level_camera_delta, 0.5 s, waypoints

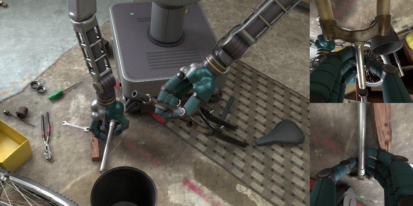R -126 1370 969, 4 100 1, -100 4 9, 34, tips 0 -32 232, 37 30 234, 0 30 234, -37 30 234. L 115 1000 801, -61 73 -30, 34 -10 -93, 0, tips 0 10 230, 37 -6 235, 0 -12 235, -37 -1 232. Camera 1402, 5 76 65, 100 -7 0

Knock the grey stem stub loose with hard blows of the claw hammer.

R500501497499500500492t500504500i500496500m500496500r500496500 L502496501500500499501t500484492i500508497m500513495r500506497
